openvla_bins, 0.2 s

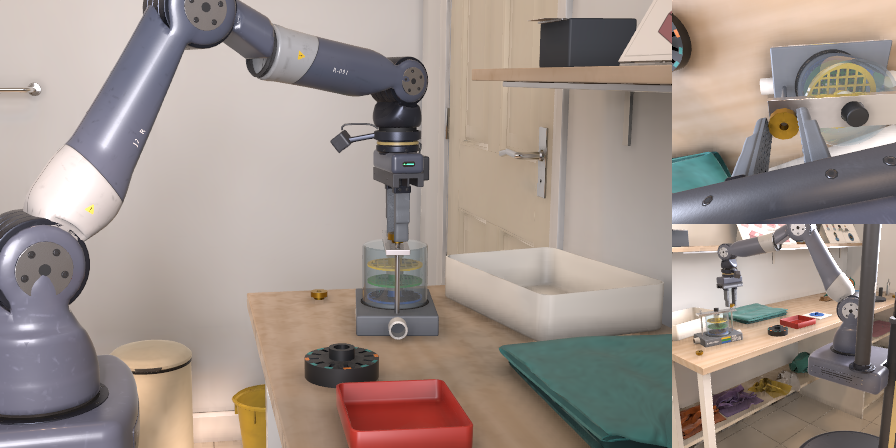R 92 11 1351, 1 99 16, -22 -15 96, 28. Camera 391, 0 -99 -16

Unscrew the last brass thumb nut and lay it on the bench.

127 111 124 128 147 131 43
